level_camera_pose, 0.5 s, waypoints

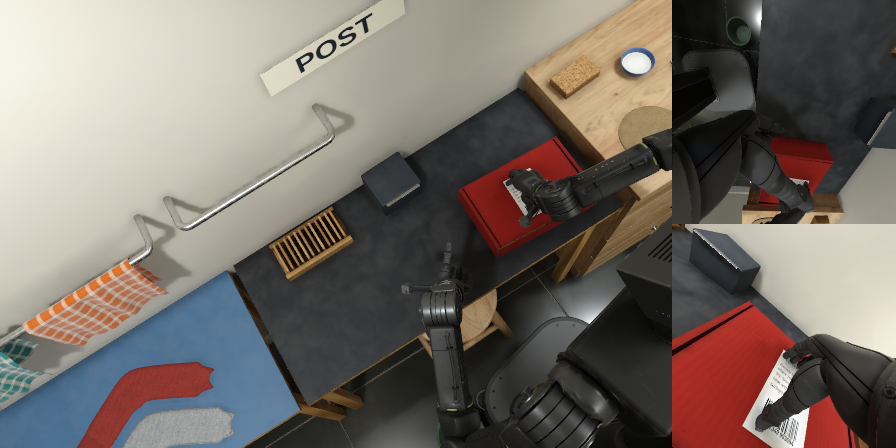R 179 1417 572, -3 100 3, -45 -4 89, 80, tips 12 -7 104, 18 85 106, 3 86 104, -11 86 103, -24 85 88. L 5 1315 392, 17 27 95, -9 -95 29, 81, tips 12 10 103, 18 -88 105, 3 -90 105, -11 -90 102, -24 -87 86. Base. Camera 1502, -18 92 35, 98 19 0
R545854393497600503455496589080t500500500i500500500m500500500r500500500l500500500 L501829348517527595491405529081t500500500i500500500m500500500r500500500l500500500 B500500500

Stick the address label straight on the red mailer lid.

R545855393498600501455498589080i500499500m501501502l501500500 L501829349517527595490405529081t500500501i500499500r500501500l500500501
